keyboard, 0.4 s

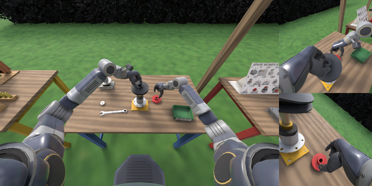R 143 587 480, -17 98 -8, -42 0 91, 37, tips 15 11 125, 15 81 125, 7 44 74, -10 40 66, -21 39 60. L 0 433 425, 44 87 -21, -43 0 -90, 14, tips 15 -27 124, 15 -67 125, 6 -45 63, -10 -42 56, -22 -42 51. Base. Head 0 50. Camera 1474, 0 77 64, 100 0 0

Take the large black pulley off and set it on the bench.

R> a26 r70 s6 k6 j14 x14 thumb 1 6 -1 index 1 -9 -1 ring 0 0 -1 little 0 0 -2 L> a26 r27 w52 q7 x13
